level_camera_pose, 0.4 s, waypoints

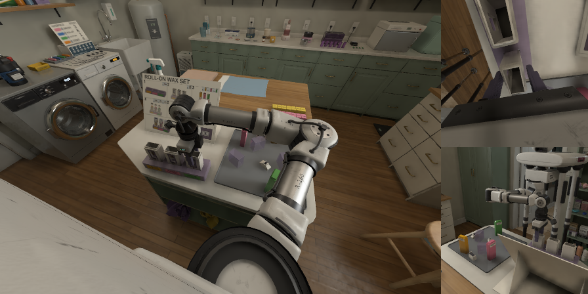R -109 464 372, 0 100 0, 24 0 97, 50. Base. Camera 564, 0 74 68, 100 0 0
R473616343500600500524500597050 B500500500

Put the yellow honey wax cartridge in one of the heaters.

R475604344500600500524500597050
